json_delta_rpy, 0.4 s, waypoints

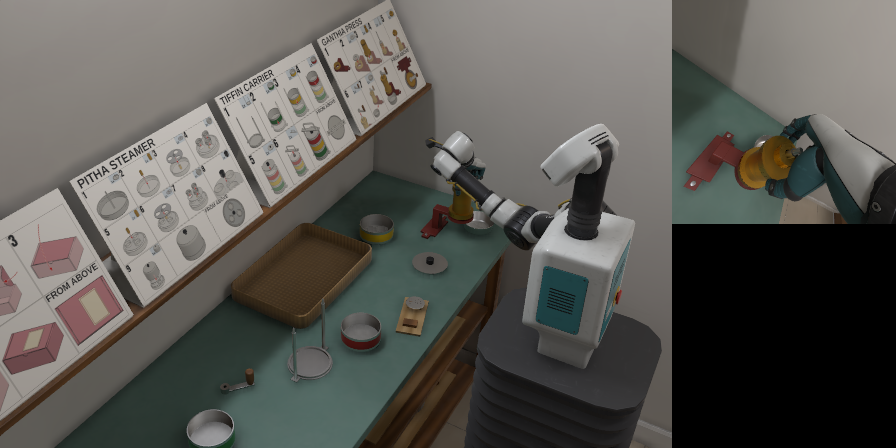R 474 -581 192, 0 0 -100, -5 -100 0, 61, tips 16 8 124, 24 85 125, 6 84 125, -10 43 56, -22 42 51. Base. Camera -232 1376 1457, 42 -71 -57, -86 -51 0

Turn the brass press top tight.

{"arm": {"position": {"x": -0.6, "y": -0.6, "z": 0.6}, "rotation": {"roll": -1.2, "pitch": -0.5, "yaw": -35.7}, "grip": 0.48, "thumb": {"thumb_x": 0.7, "thumb_y": 17.0, "thumb_z": -1.4}, "index": {"index_x": -1.3, "index_y": -8.5, "index_z": -0.5}, "middle": {"middle_x": -0.1, "middle_y": -8.1, "middle_z": -1.5}, "ring": {"ring_x": 0.2, "ring_y": -0.4, "ring_z": -0.2}, "little": {"little_x": 0.7, "little_y": -0.9, "little_z": 0.9}}, "base": {"forward": 0.0, "left": -0.1, "turn_left": 0.0}}
